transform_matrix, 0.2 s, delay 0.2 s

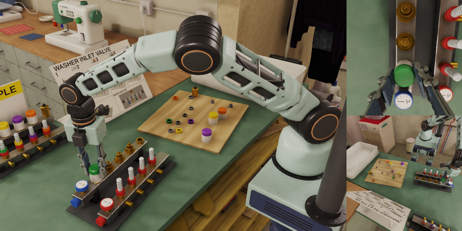R 524 314 110, 3 -6 -100, -91 -42 0, 37. Base. Camera -152 758 765, 54 -66 -52, -78 -63 -1
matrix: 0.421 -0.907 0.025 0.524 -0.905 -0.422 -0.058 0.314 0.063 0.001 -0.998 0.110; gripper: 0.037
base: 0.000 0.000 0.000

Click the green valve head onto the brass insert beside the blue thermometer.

matrix: 0.420 -0.907 0.019 0.525 -0.905 -0.421 -0.060 0.313 0.062 0.008 -0.998 0.113; gripper: 0.000
